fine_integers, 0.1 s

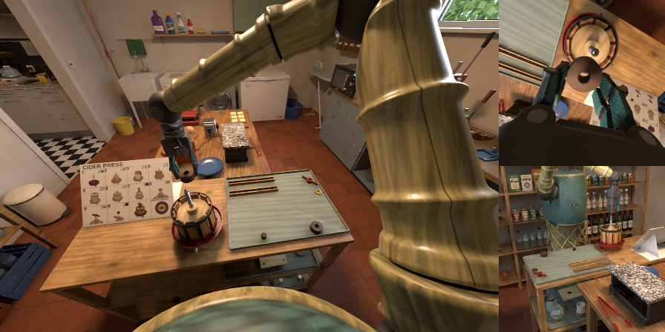R 619 154 336, 0 0 -100, -13 99 0, 53. Base. Head -8 40. Camera 135 -11 739, 76 -11 -64, -14 -99 0
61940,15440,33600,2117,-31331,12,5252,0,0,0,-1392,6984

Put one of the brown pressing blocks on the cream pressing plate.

62372,16802,33271,2094,-31363,-62,4285,-6,2,1,-1365,6977
